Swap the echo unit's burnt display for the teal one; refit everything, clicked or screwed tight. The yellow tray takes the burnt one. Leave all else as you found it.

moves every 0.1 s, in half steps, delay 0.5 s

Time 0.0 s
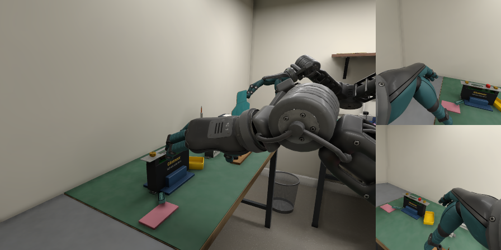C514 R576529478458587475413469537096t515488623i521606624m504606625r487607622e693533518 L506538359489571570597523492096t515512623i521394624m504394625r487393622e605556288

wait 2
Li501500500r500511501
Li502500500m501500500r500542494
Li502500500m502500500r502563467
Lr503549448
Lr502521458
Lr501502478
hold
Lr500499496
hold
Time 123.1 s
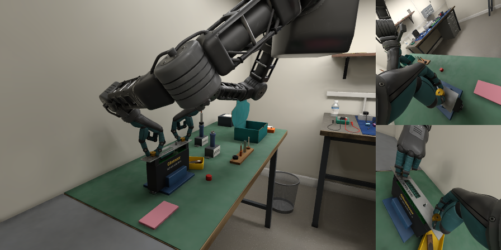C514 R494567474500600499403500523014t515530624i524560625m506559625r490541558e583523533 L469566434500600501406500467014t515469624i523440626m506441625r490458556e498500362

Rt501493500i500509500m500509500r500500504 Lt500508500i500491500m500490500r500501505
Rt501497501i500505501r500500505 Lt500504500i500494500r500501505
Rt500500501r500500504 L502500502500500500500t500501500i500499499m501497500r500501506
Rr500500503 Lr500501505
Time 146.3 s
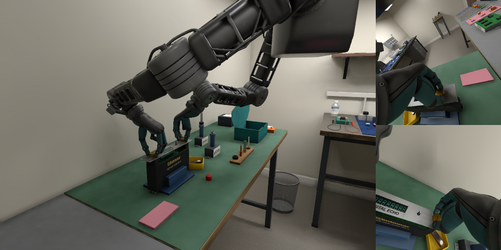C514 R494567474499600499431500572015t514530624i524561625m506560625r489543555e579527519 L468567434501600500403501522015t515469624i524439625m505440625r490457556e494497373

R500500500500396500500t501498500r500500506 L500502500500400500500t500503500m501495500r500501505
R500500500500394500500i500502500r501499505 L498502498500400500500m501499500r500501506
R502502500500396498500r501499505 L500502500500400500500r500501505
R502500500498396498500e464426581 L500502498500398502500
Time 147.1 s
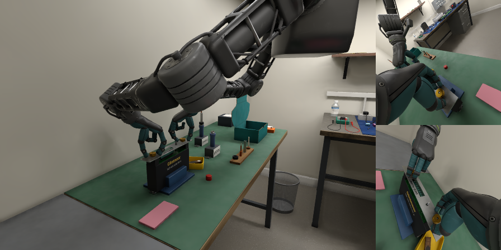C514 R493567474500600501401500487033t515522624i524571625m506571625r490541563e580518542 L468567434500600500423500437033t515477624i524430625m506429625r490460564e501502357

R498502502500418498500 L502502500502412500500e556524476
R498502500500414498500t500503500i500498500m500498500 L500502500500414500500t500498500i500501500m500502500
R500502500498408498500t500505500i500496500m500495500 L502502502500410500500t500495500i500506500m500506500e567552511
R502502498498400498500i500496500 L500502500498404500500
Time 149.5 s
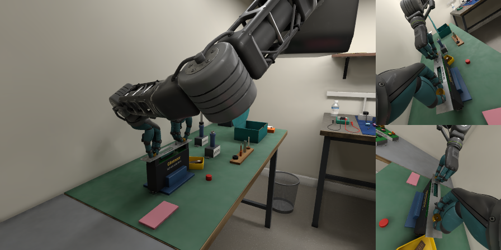C514 R494567474501600500416501445014t512531624i524560625m506560625r490541559e574506554 L468567434500600500458500409013t519468624i523438626m505442625r490459557e511503343

R500498498502596500500e488536395 L500500498500592500500
R502498496502576500500t512519494r500501499e474518424 L500500498500574500500
R500498494502550500500t514519494i497490496m500494497 L500500496498550500500
R497498490500524500500i497489496m500497499 Lm501504499
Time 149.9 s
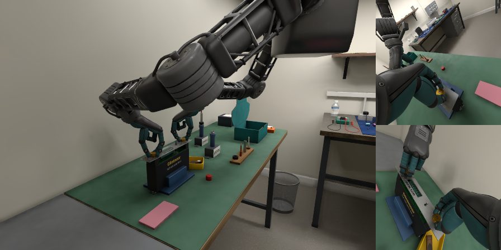C514 R493567474500600499401501517012t509531623i524560625m506559625r490542557e582520538 L468567434500600501408500462013t519469624i524439625m505442624r490458556e500502359

L498500494498506502500
L495500492t507484495i498515495m500504499
Rt515517494i498488496
R498500496500500500500 L498498496500500500500t509484495
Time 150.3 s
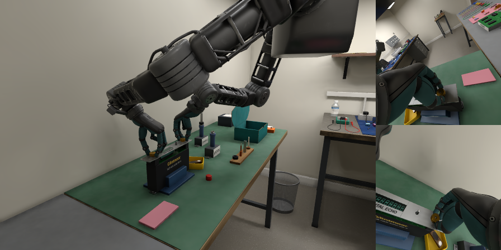C514 R494567475499600500430500572008t508533623i524560625m506554623r489543556e580528518 L469567435501600501402501521012t511468624i523439626m506444624r490457556e495498373

hold
Rt516517494i498487495m500499499 L496500494t509482494m500502499
L496500494
R498500498500500500500 L498498498500500500500t510482494i497515494
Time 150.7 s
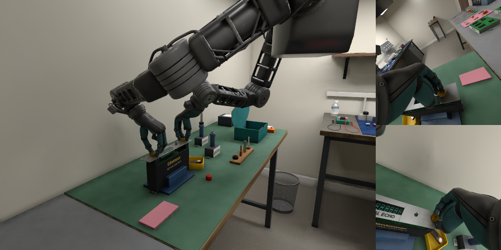C514 R494567475499600500435499576008t509534623i523560625m506554623r489543555e579529515 L469567435501600500404501527007t507465622i524440626m506446624r490457556e494498375

Rt515516494i497488495m500498499
hold
L498500496t510481494m500501500
hold
hold
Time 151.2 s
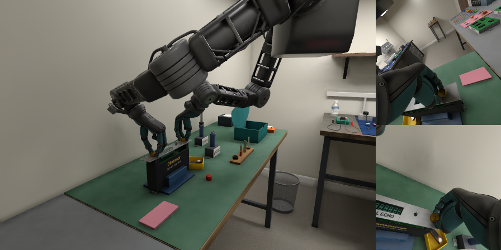C514 R495567476499600501435499576007t510534623i525560625m506553622r489543555e580529515 L469567435502600500404501527007t508465623i524440626m506447624r490457556e494498375

Rt508510497i499493498 Lt507488497i498510497m499500500
Rt501502500i500499500 Lt501498500i500502500m500500499
Rt500498500i500502500m500502500 Lt500502500i500498500m500498500
Rt501497500i500504500m500504500 Lt500503499i500497499m501496500
Rt503494500i500507500m500511501r500499502 Lt502507500i500493499m500488501r500501502
Rt504494501m500512503r500499505 Lt505509500i500493499m500486501r500501505
Rt505494501i500503500m500510503r500499505 Lt506508501i500496500m500490501r500501505
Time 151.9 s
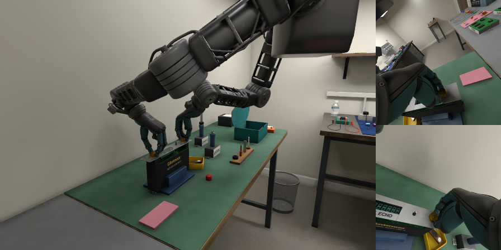C514 R495567476499600501435498576007t513534623i524560625m506551621r489543555e580529516 L470567435502600500404502528008t509466623i524440626m506447624r490457556e494498376

Rt503498501m500506502r500499505 Lt504501501m500496501r500501506
Rt501500500r500499505 Lr500501505
Rm500502501r500499504 Lr500501504
Rr500499503
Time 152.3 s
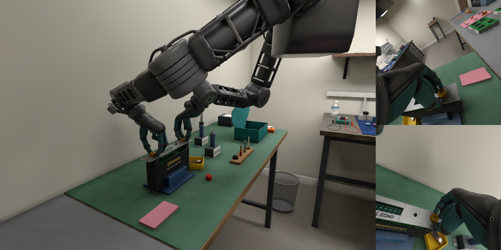C514 R494567475498600501435499576019t512528623i524566625m506559622r490543557e580529516 L469567435502600500404502528021t510472623i524434625m506439624r490458557e494498376

Rt500501501 Lr500500501
hold
R500496498t500497501i500503501m500503500 L498496498t500502500i500497500m500497500
R498488494500498498500 L498488494500498502500
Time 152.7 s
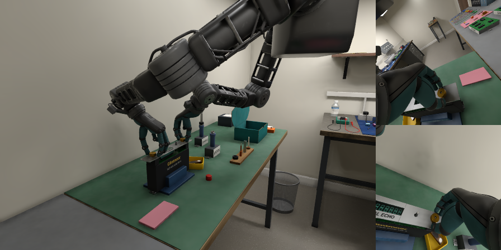C514 R494567475499600501435499576027t515525624i524568625m506567625r490541564e580529516 L469567435501600500404501527028t515475624i524432625m506432625r490459564e494498375

R497476490498496498500t500496500i500504500m500504500 L495478492500496502500m500498500e490482481
R501464490498494500500 L495472492500494500500e484472479
R511462491500488500500t500499499 L498470494502488498500t501509500i500492500m500492500e486474477
R525474486500476500500 L499478490504476494500
R534490477500464500500 L499486484505464488500t500507500
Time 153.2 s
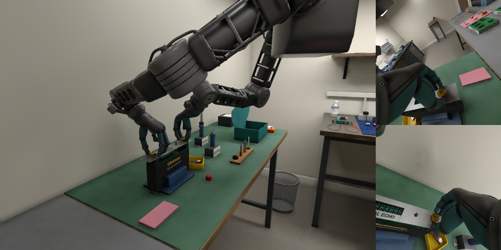C514 R494567475499600501435499576028t515525625i524568625m506568625r490540566e580529515 L469566435502600500404501527029t515475624i524431625m506431625r490460566e494498375

R540502473500456500500 L496494480507452483500m500498500
R540514473500450500500 L494496476509442481500m500499500
R538528473500444500500e524484556 L496498472509438481500
R536544475500440500500e521480563 L498498472509438481500
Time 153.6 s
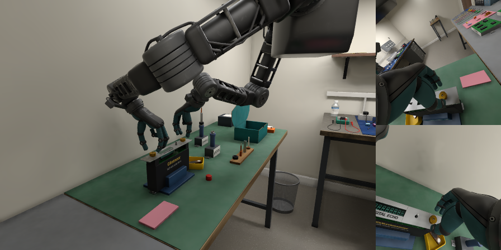C514 R494561473499600500432500574035t515521625i524572625m506572625r490540566e579528516 L468562433501600500403501524033t515477624i524428625m506429625r490460566e492493371

R534554477500436500500e519476561 L496498472511438481500
R532558477500434500500e514474557 L496498472513438483500
R531562480498436500500e506474552 L498498470515438485500
R529566482498436500500e497474544 L500498470517438487500
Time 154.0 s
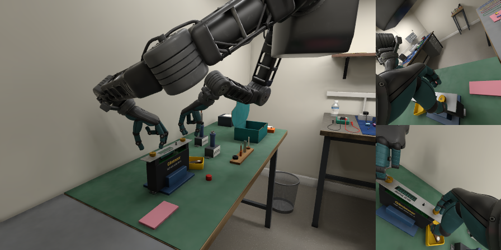C514 R503560468500600500412500548035t515522624i524572625m506572625r490540566e584527524 L468559429510599507401511489049t515485624i524421625m506421625r490460566e494495363

R527568482498436500500e489476537 L500498470517438491500
R523564482498440500500e480478528 L500498470519438492500e564488419
R519556486500450500500e475482520 L502498472522438494500
R515544489500462500500 L502498472522438496500
